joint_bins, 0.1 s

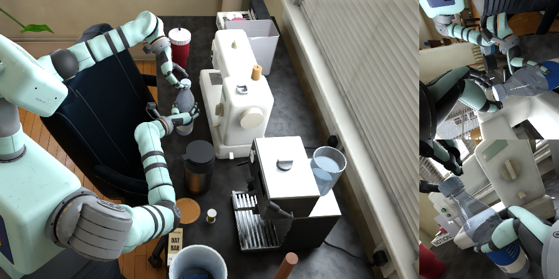R joints 48 8 -45 79 115 75 -41, 650 15 115, 83 52 -19, 53 -85 -2, 53, tips 12 7 106, 19 74 108, 5 71 105. L joints 82 27 -32 49 140 -102 -101, 638 16 233, 43 -63 -64, 83 56 0, 42, tips 13 -13 104, 18 -67 105, 4 -68 105. Torso joints 193. Camera -102 -584 1082, 54 35 -77, 62 -78 8

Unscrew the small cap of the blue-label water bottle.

128 128 128 128 128 128 128 120 128 128 128 128 128 128 128 128 128 127 127 128 127 127 128 126 117 128 128 128 128 128 128 128 128 128 128
